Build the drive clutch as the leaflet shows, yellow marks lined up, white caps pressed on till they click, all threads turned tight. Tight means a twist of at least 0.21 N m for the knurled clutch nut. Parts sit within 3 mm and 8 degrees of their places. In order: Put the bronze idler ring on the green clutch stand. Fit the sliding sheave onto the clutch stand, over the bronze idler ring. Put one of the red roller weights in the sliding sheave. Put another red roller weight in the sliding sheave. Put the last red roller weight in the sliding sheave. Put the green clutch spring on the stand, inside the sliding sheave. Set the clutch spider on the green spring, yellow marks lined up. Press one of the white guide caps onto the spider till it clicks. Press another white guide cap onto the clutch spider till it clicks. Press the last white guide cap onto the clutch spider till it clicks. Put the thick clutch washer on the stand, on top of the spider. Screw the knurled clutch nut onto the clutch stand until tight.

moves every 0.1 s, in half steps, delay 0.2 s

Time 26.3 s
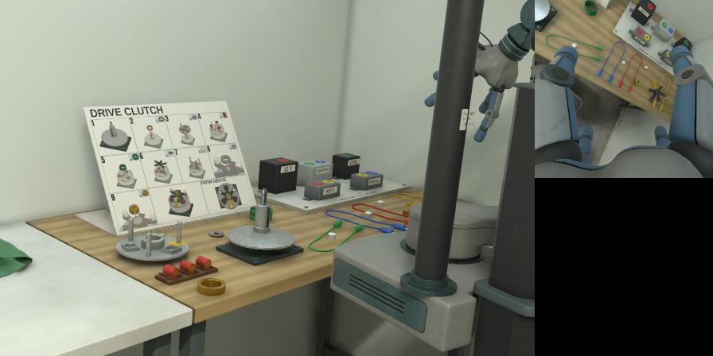C513 R611544634457577547581510557160t500407658i593500658m500593658r407500658e624498543

hold
hold
R484508508499500498500t500506500i494500500m500494500r506500500
R464518517496500497500t500512500i488500500m500488500r512500500
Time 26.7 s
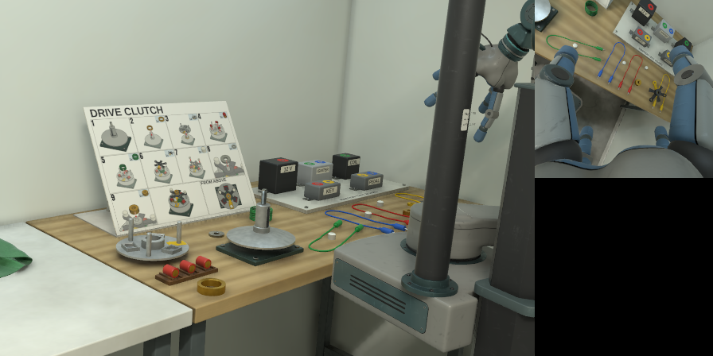C513 R611544634457577547581510558160t500407658i593500658m500593658r407500658e624498542

R436528528493502490500t500511500
R417532535490504485500t500511499i489500499m500489499r511500499
R404532530488504479500t500511500i489500500m500489500r511500500
R399532521486504476500t500511500i489500500m500489500r511500500
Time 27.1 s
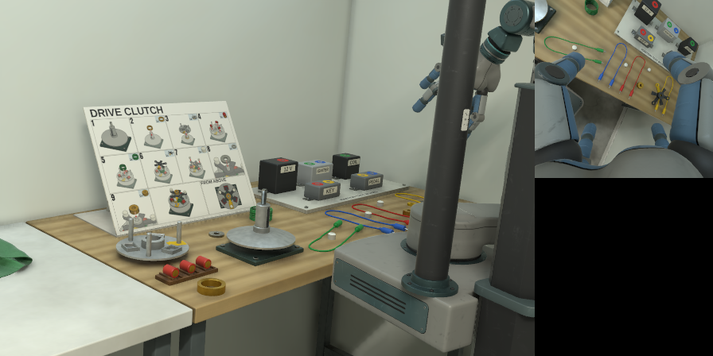C513 R602548638461581544582508557145t500418658i582500658m500582658r418500658e624500543

R401530510487504477500t500512500i488500500m500488500r512500500
R406526498486504480500t500511500i489500500m500489500r511500500e533530597
R411524489487504482500t500511500i489500500m500489500r511500500e515526621
R409526477488504484500t500512500i489500500m500489500r511500500e500518644
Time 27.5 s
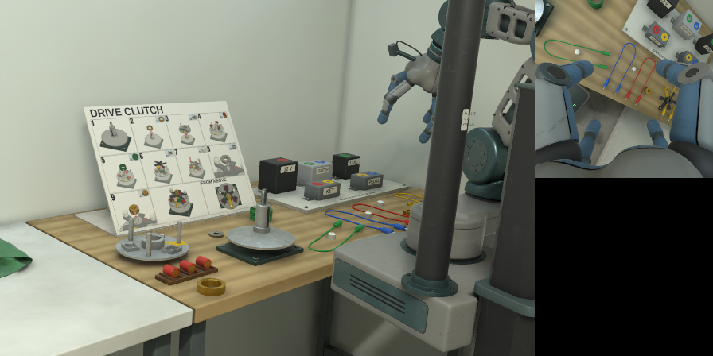C513 R582555642475590536584501554118t500433658i569500658m500569658r431500658e631505553

R402530467489502485500t500512500i489500500m500489500r511500500
R400532457490502489500t500512500i489500500m500488500r511500500
R397534447490502494500t500512500i488500500m500488500r512500500
R398532435491502500500t500505500i488500500m500488500r512500500
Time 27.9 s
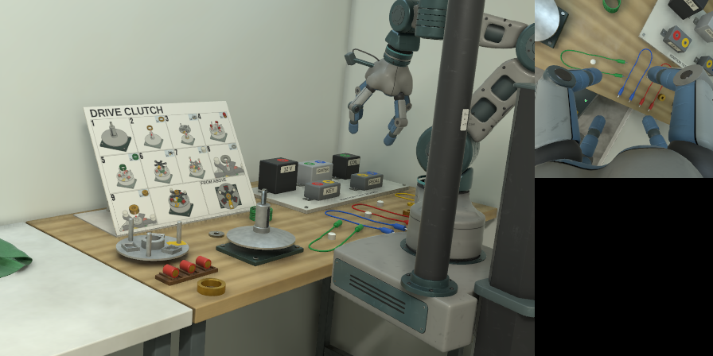C513 R562561636485595528585498553091t500447658i557500658m500557658r443500658e632509580

R403530426492502506500t500506500i494500500m500495500r506500500
R409530421492500511500i494500500m500494500r506500500
R411530416492500511500t500504499i495500499m500495499r505500499
R416528411491500509500t500510497i484500496m500484496r516500496e448498531
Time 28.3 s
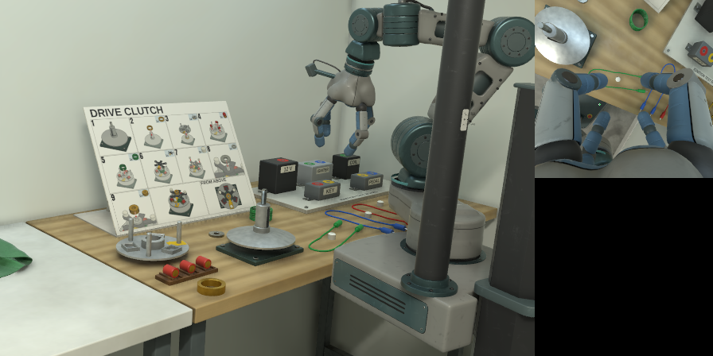C513 R541568623484596523586502551070t500456658i546500658m500546658r454500658e620507596

R419528408489500510500t500501500i498500500m500498500r502500500e445480519
R424528405488500508500t500498501e442472508
R427528402488500508500e432476501
R427530402487500506500
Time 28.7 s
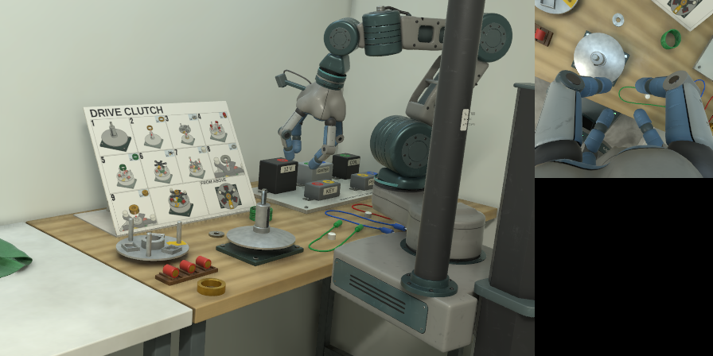C513 R522575602478596517586511550059t500461657i538500657m500538657r462500657e604505603

R429530401487500502500
R430530400489500496500
R431532397489500492500
R434536398490502487500
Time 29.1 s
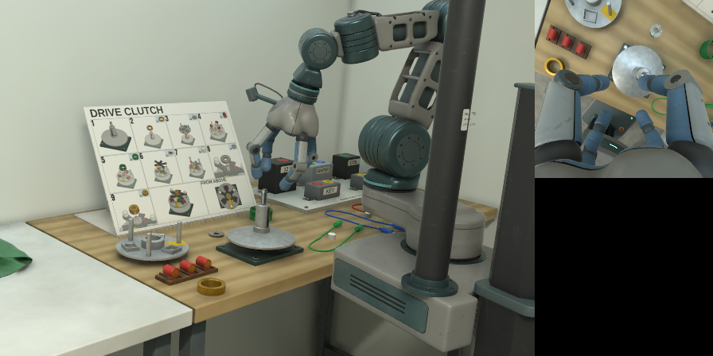C513 R508581583478597511586515549063t500459658i541500658m500541658r459500658e591501601

R435538400490502485500
R440540407492502484500
R449540420493500486500e407498420
R458538431493500486500e426500413
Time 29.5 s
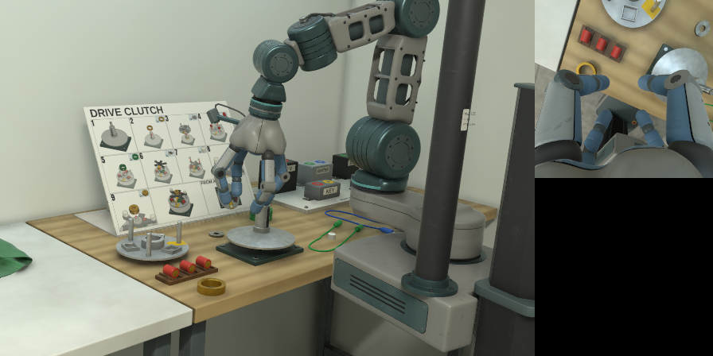C513 R495588562488599505588508547063t500459658i541500658m500541658r459500658e567497588

R462548434494500487500e428502414
R465564441496500491500e423504421
R476564458496500495500e434506440
R488552479e456506463
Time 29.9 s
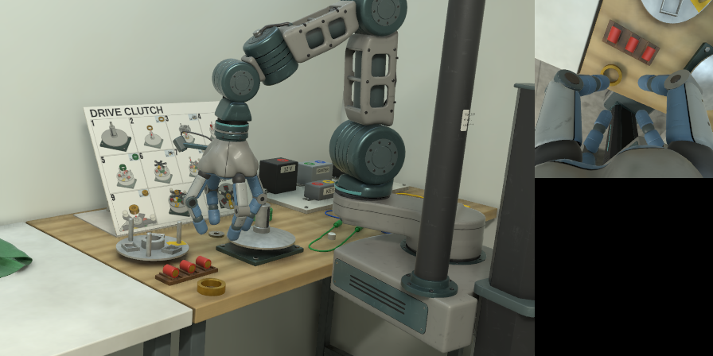C513 R485600546499600501589500546063t500459658i541500658m500541658r459500658e543497567

R497532495498500501500
hold
R500502500
hold
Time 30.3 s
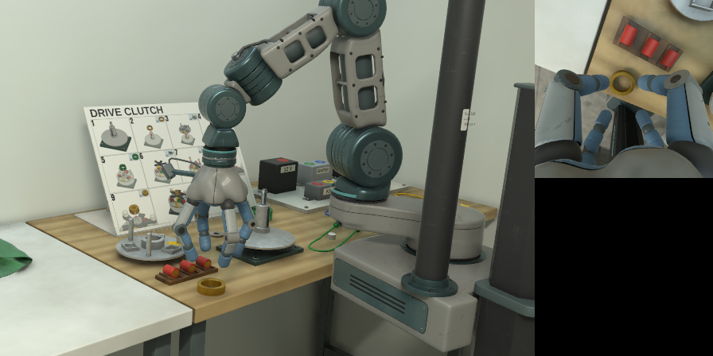C513 R484608543500600500589500546063t500459658i541500658m500541658r459500658e537498562

hold
R498500501500466500500
R497500499500430500500
R497502499500414500500
R499502498500420500500
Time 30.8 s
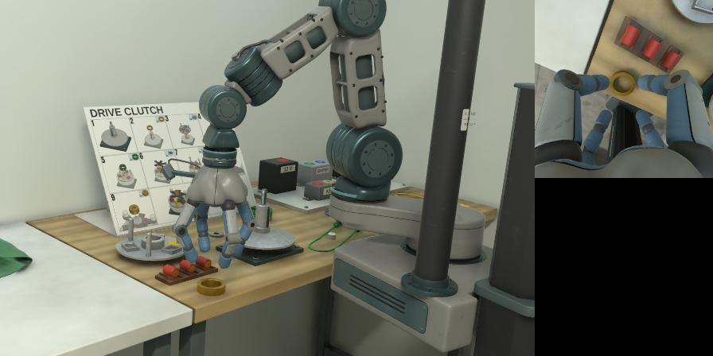C513 R484608543500600500584500554063t500459658i541500658m500541658r459500658e537498562

R499500498500450500500
R500498500500480500500
R500500500
hold
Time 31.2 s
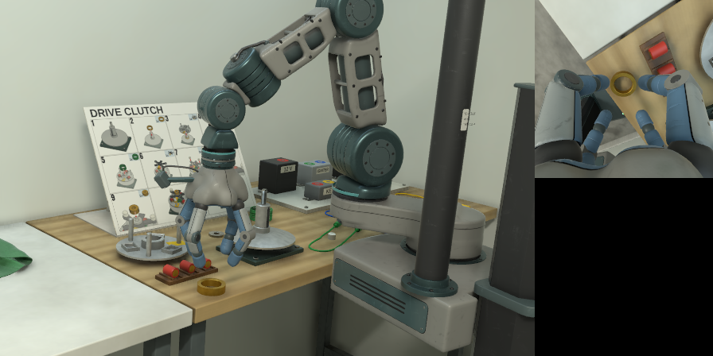C513 R483608543500600500546500589063t500459658i541500658m500541658r459500658e536498563

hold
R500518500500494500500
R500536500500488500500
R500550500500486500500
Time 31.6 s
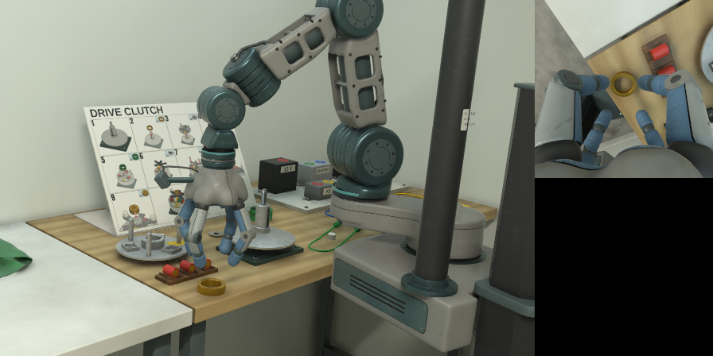C513 R483609542500600500543500590063t500459658i541500658m500541658r459500658e535499563

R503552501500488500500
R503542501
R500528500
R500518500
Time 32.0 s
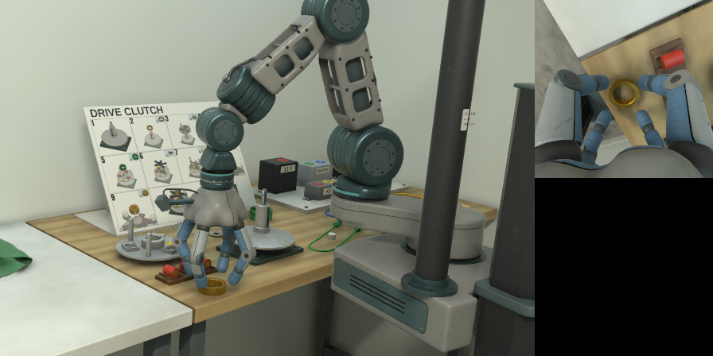C513 R484619543501600500536499593063t500459658i541500658m500541658r459500658e530500561

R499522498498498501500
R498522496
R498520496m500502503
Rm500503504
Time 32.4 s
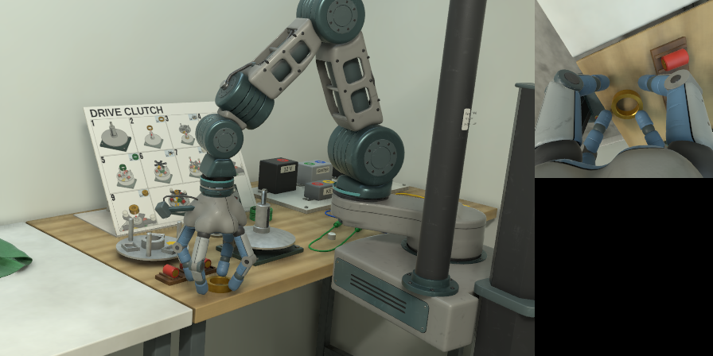C513 R484620543501600503535497593062t500459658i541500658m500540655r459500658e527501559

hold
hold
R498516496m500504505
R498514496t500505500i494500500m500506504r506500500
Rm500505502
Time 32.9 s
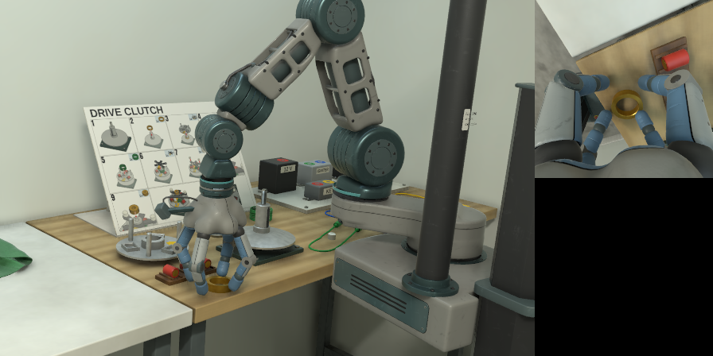C513 R484620543501600504535496593062t500459658i541500658m500540655r459500658e527502559

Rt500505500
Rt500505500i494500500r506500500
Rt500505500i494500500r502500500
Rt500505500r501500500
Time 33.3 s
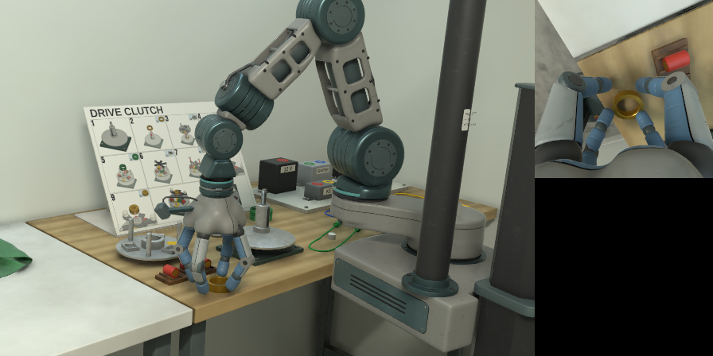C513 R484620543501600503535497594059t500464658i536500658m500541655r464500658e527501559

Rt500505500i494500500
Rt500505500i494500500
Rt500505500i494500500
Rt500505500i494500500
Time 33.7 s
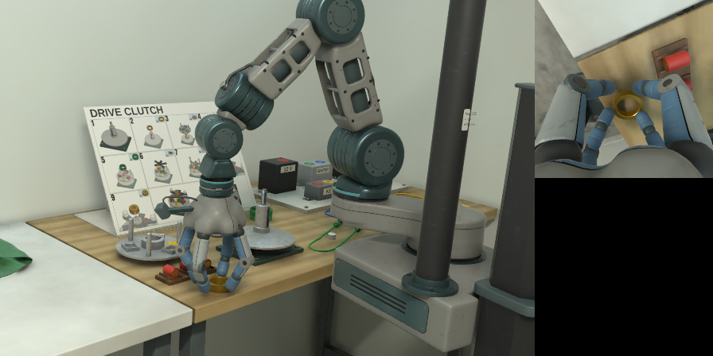C513 R484620543501600503535497594052t500470658i529500658m500542655r464500658e527501559

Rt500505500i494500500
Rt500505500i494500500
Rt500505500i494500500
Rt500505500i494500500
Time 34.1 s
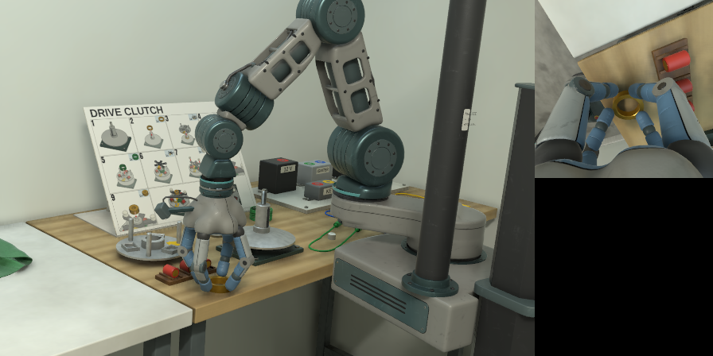C513 R484620543501600503535497594045t500477658i521500658m500541655r464500658e527501559

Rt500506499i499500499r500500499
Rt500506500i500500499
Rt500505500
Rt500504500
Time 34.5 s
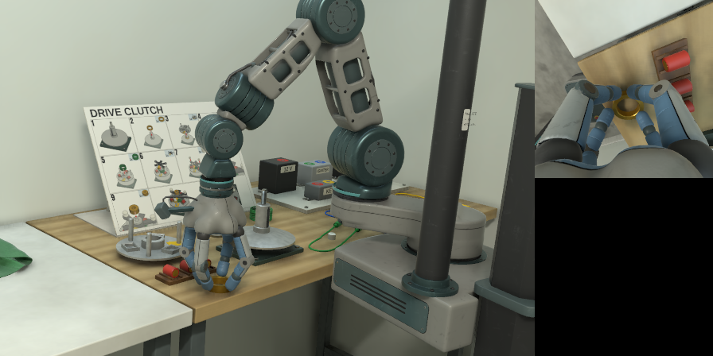C513 R484620543501600503535497594040t500483657i520500658m500542655r464500658e527501559

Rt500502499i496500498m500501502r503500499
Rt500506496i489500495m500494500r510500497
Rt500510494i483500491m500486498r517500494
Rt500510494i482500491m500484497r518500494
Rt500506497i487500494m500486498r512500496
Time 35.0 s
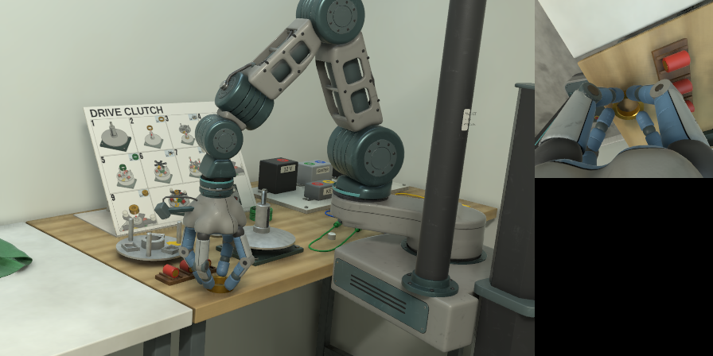C513 R484620543501600503535497594035t500488656i517500656m500542655r467500656e527501559

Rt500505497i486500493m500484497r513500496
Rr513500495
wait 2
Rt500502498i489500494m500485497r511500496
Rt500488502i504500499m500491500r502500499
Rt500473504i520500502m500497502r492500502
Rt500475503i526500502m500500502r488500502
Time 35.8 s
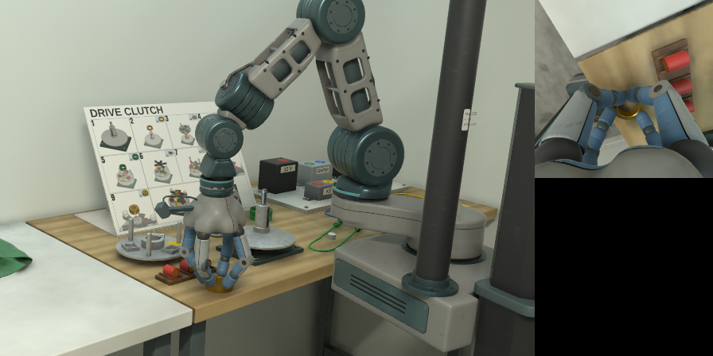C513 R484620543501600502535498594033t500490654i516500655m500542655r470500655e527501559

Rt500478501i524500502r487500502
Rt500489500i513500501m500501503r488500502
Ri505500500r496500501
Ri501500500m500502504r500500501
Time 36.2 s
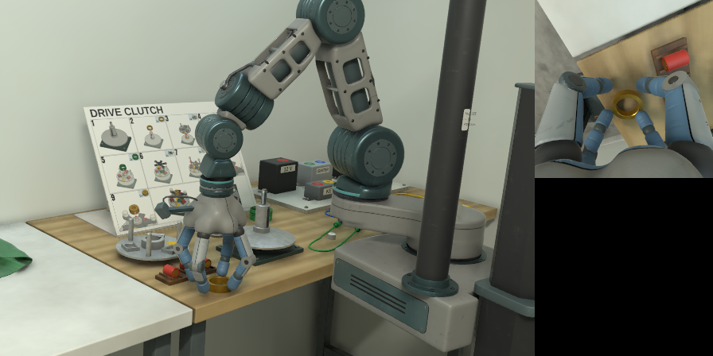C513 R484620543501600503535497594059t500462657i539500657m500540655r460500657e527501559

R499506498m500502504r502500500
R499492498m500503505
R499472498
R500452500
